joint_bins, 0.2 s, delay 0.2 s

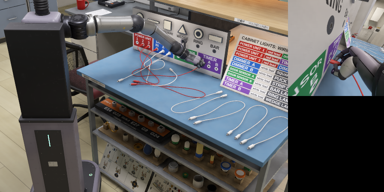R joints 99 73 4 45 72 31 -21, 264 -801 905, 35 -49 -80, -68 -72 14, 0, tips 9 30 90, 15 48 93, 6 38 53, -8 36 47. Torso joints 837. Base. Camera -1522 -435 1796, 85 -2 -52, -2 -100 1

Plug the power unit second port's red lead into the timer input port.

146 133 118 139 112 131 137 0 128 128 128 128 128 128 128 128 128 128 128 128 128 128 128 128
